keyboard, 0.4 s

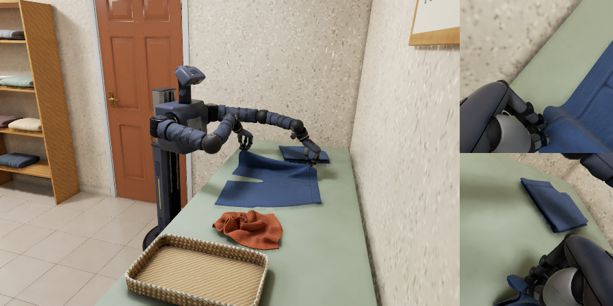R 94 570 1755, 2 100 7, 84 -5 55, 0, tips 13 39 124, 21 50 125, 3 49 125, -13 47 122, -27 48 110. L 459 607 1600, 1 100 5, -86 -1 50, 2, tips 16 -34 125, 22 -51 126, 4 -52 126, -12 -47 122, -28 -49 110. Base. Camera 691, 1 33 95, 100 -2 0

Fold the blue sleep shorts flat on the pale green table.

R> a9 r42 s44 i2 e1 l1 L> a5 r27 s27 i1 e1 x2
